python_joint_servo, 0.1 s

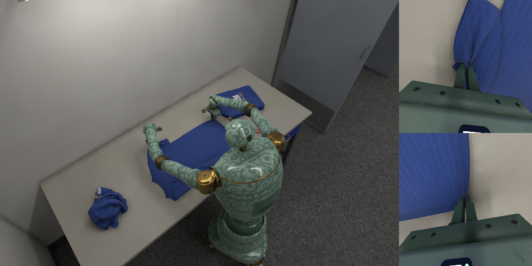R joints 99 18 -96 49 -118 97 84, 670 -184 815, 1 0 -100, 99 13 1, 5. L joints 89 29 -69 47 107 -111 -32, 668 323 815, -1 0 -100, -99 -13 1, 5. Torso joints 217. Base. Camera -469 607 2342, 55 -32 -77, -53 -85 -3
right.servo_j([1.726, 0.309, -1.673, 0.856, -2.066, 1.695, 1.471])
right.gripper.move(0.005)
left.servo_j([1.547, 0.509, -1.203, 0.812, 1.871, -1.932, -0.556])
left.gripper.move(0.005)
torso.move(0.217)
base.move(0.000, 0.000, 0.000)

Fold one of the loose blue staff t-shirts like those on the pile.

right.servo_j([1.724, 0.318, -1.673, 0.874, -2.067, 1.694, 1.481])
right.gripper.move(0.006)
left.servo_j([1.539, 0.521, -1.205, 0.838, 1.878, -1.937, -0.540])
left.gripper.move(0.006)
